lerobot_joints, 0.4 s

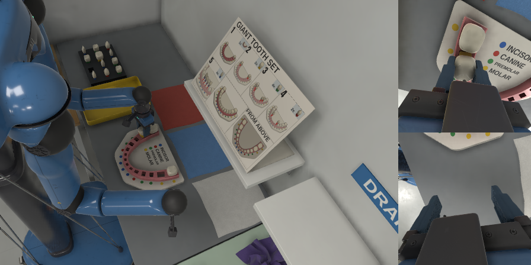R joints 27 -11 117 21 -114 -106, 340 -264 139, 2 36 -93, 100 -5 0, 94. L joints -18 -7 104 0 -97 35, 376 122 71, 0 0 -100, 29 -96 0, 35. Torso joints 772. Base. Camera 163 -695 1252, 30 50 -81, 92 -38 10
{"right_j1.pos": 26.6, "right_j2.pos": -10.5, "right_j3.pos": 117.0, "right_j4.pos": 21.1, "right_j5.pos": -113.7, "right_j6.pos": -106.2, "right_grip.pos": 100, "left_j1.pos": -17.7, "left_j2.pos": -7.3, "left_j3.pos": 104.4, "left_j4.pos": -0.1, "left_j5.pos": -97.3, "left_j6.pos": 34.7, "left_grip.pos": 37, "t1.pos": 772.1, "forward.pos": 0.0, "left.pos": 0.0, "turn_left.pos": 0.0}

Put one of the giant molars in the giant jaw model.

{"right_j1.pos": 26.6, "right_j2.pos": -10.5, "right_j3.pos": 117.0, "right_j4.pos": 21.1, "right_j5.pos": -113.7, "right_j6.pos": -106.2, "right_grip.pos": 100, "left_j1.pos": -17.6, "left_j2.pos": -7.3, "left_j3.pos": 103.1, "left_j4.pos": -0.1, "left_j5.pos": -96.0, "left_j6.pos": 34.7, "left_grip.pos": 0, "t1.pos": 772.1, "forward.pos": 0.1, "left.pos": 0.1, "turn_left.pos": 0.0}
